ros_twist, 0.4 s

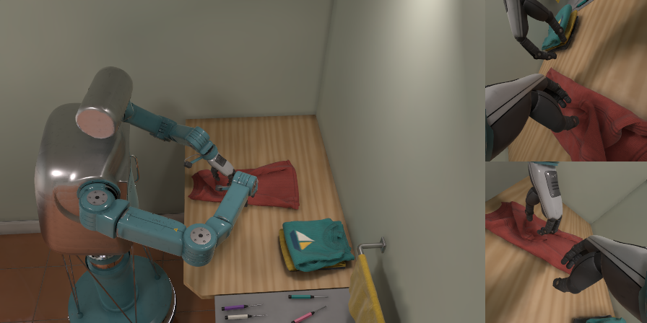R 547 -28 881, 0 1 -100, 42 91 1, 34, tips 15 22 125, 21 71 125, 4 71 125. L 473 106 841, 3 20 -98, -87 49 8, 31, tips 15 -24 124, 21 -70 125, 4 -70 125. Base. Camera 357 -1167 2220, 10 70 -71, 99 -13 2

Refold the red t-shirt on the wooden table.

right_twist: {linear: {x: 0.020, y: 0.014, z: -0.007}, angular: {x: 0.00, y: 0.00, z: 0.05}}
right_gripper: {position: 0.034}
right_thumb: {thumb_x: 0.000, thumb_y: 0.000, thumb_z: 0.000}
right_index: {index_x: 0.000, index_y: 0.002, index_z: 0.000}
right_middle: {middle_x: 0.000, middle_y: 0.000, middle_z: 0.000}
left_twist: {linear: {x: 0.022, y: 0.021, z: 0.050}, angular: {x: -0.12, y: 0.04, z: -0.23}}
left_gripper: {position: 0.033}
left_thumb: {thumb_x: -0.001, thumb_y: 0.003, thumb_z: 0.000}
left_index: {index_x: 0.000, index_y: 0.000, index_z: 0.000}
left_middle: {middle_x: 0.000, middle_y: 0.000, middle_z: 0.000}
cmd_vel: {linear: {x: 0.000, y: 0.000}, angular: {z: 0.000}}
